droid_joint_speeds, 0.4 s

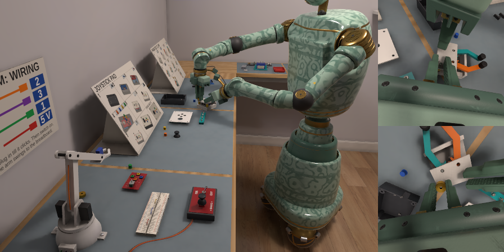R joints 85 17 -79 56 -140 106 164, 624 -156 857, 1 -2 -100, -35 93 -2, 20. L joints 58 10 -63 77 -138 43 -20, 596 -105 856, 43 -73 -53, -86 -50 -1, 12. Torso joints 281. Base. Camera 1043 1230 1372, -23 -88 -43, -97 26 -1

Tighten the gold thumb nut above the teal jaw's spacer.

[0.01, -0.01, 0.00, -0.01, -0.01, 0.01, 0.03, 1.00, 0.00, 0.00, 0.00, 0.00, 0.00, 0.00, 0.00, 0.89, 0.000, 0.000, 0.000, 0.000]
